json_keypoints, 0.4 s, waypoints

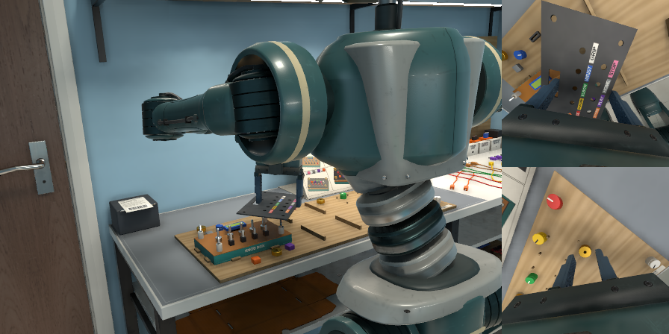R 448 -460 52, 1 0 -100, -68 -73 -1, 38. L 376 8 109, -1 7 -100, -72 -69 -4, 93. Base. Camera -488 539 448, 86 -45 -24, -48 -88 -6
{"right": {"points": [447.1, -460.3, 171.8, 467.6, -439.0, 51.9, 428.3, -481.5, 51.6]}, "left": {"points": [376.6, 0.0, 228.2, 334.9, -30.8, 106.1, 416.5, 47.4, 110.9]}, "base": [0.0, 0.0, 0.000]}

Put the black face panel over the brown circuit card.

{"right": {"points": [447.0, -460.3, 171.9, 467.6, -439.1, 52.0, 428.3, -481.6, 51.7]}, "left": {"points": [375.8, 69.4, 228.3, 326.2, 59.1, 108.6, 422.0, 87.2, 108.1]}, "base": [-0.1, 0.0, 0.000]}
